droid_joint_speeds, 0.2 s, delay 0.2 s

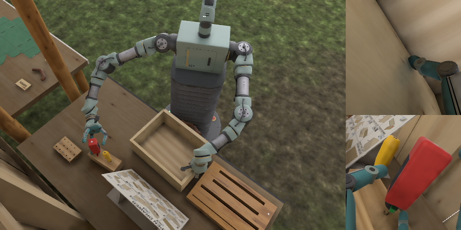R joints 36 67 -60 66 -142 -48 -30, 607 -481 920, 88 47 0, 47 -88 0, 120, tips 0 -34 147, 76 44 144, -71 41 147. L joints 79 9 -95 53 114 -93 130, 620 74 809, 0 -1 -100, -53 -85 1, 7, tips 0 16 146, 4 -8 143, -5 -8 142. Torso joints 352. Base. Camera 1082 -9 2141, -51 -7 -86, -17 99 2

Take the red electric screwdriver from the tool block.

[0.00, 0.00, 0.00, 0.00, 0.00, 0.00, 0.00, 0.17, 0.000, 0.025, 0.000, -0.014, -0.005, 0.010, 0.010, -0.010, 0.003, 0.00, 0.00, 0.00, 0.00, 0.00, 0.00, 0.00, 0.67, 0.000, 0.000, 0.000, 0.000, 0.000, 0.000, 0.000, 0.000, 0.000, 0.000, 0.000, 0.000, 0.00]
